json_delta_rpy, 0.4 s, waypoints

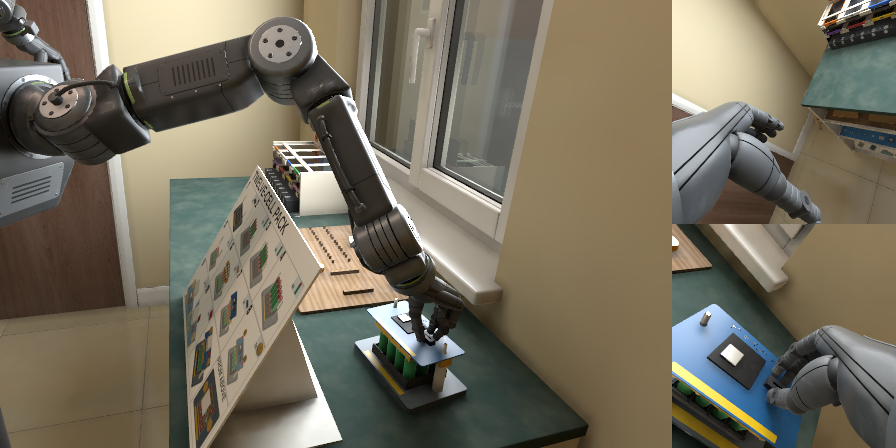R 132 -737 93, 0 -2 -100, 69 -73 1, 11, tips 12 28 105, 20 51 105, 4 51 105, -9 36 47, -18 35 43. L 446 228 348, 0 0 -100, -100 0 0, 81, tips 13 10 103, 18 -89 104, 3 -90 105, -11 -90 102, -24 -88 86. Base. Camera -478 -746 500, 90 24 -38, 28 -96 6

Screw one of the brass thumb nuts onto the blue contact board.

{"right": {"position": {"x": 0.5, "y": -0.3, "z": -0.8}, "rotation": {"roll": -0.1, "pitch": 0.0, "yaw": 0.0}, "grip": 0.27, "thumb": {"thumb_x": 0.0, "thumb_y": -5.9, "thumb_z": 0.0}, "index": {"index_x": 0.0, "index_y": 4.7, "index_z": 0.0}, "middle": {"middle_x": 0.0, "middle_y": 5.0, "middle_z": 0.0}, "ring": {"ring_x": 0.1, "ring_y": -1.6, "ring_z": 5.0}, "little": {"little_x": 0.3, "little_y": -2.0, "little_z": 3.9}}, "left": {"position": {"x": 0.0, "y": 0.2, "z": 0.1}, "rotation": {"roll": -0.1, "pitch": -0.1, "yaw": 0.0}}, "base": {"forward": 0.1, "left": -0.1, "turn_left": 0.1}}
